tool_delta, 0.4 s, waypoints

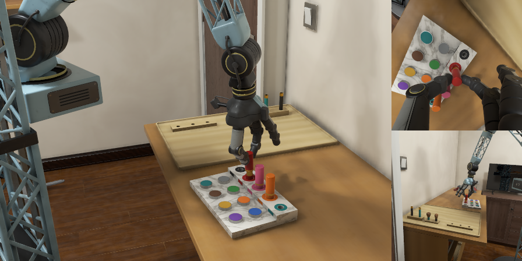R 122 581 1141, 8 99 9, 61 -12 79, 15, tips 0 -20 175, 30 98 176, 0 18 177, -30 98 175. Camera 690, -2 41 91, 100 4 0

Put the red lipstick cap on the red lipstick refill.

R500508502501499500486t500529485i500500500m500454472r500500500
